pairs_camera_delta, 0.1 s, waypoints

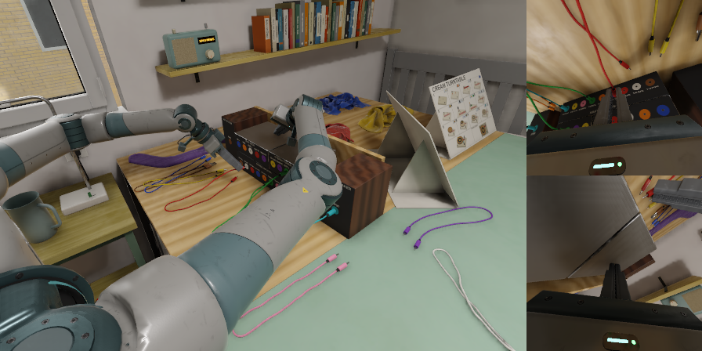R 55 -164 1045, -27 8 96, -87 -44 -21, 0. L -93 -35 1041, 59 57 58, -33 -48 81, 10. Base. Camera 595, -7 -85 -53

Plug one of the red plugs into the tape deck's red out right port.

R: position x=+0 y=+17 z=+11 rotation rx=-2.2 ry=+0.2 rz=+0.0 grip=+6 | L: position x=+17 y=-26 z=-32 rotation rx=-0.9 ry=-11.6 rz=-7.3 grip=-10 | base forward=+0 left=+0 turn_left=+0.0
